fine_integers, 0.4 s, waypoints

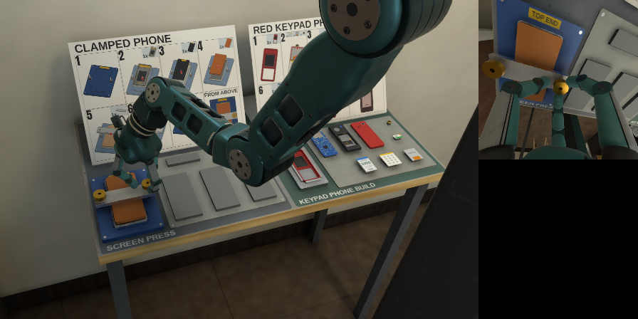R 515 40 50, -3 -6 -100, -56 -83 7, 31, tips 0 -24 152, 21 12 152, -20 11 152. Base. Camera -151 439 818, 51 -54 -67, -68 -73 7
51489,3952,4977,29445,-8947,-234,3093,0,-2412,15202,2101,1213,15222,-1985,1146,15204,0,0,0

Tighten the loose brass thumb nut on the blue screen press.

51128,4000,5034,30140,5979,270,3425,0,-2556,15202,2189,1248,15162,-2228,1271,15173,-1,2,1
